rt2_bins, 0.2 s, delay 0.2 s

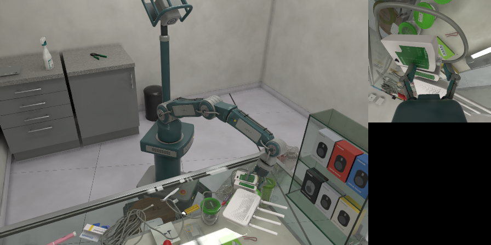R 560 -354 24, -31 -14 -94, 95 -8 -30, 55. Base. Camera 587 -1352 937, -28 80 -53, 94 33 0

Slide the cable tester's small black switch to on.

0 121 129 136 139 110 101 224 128 128 128
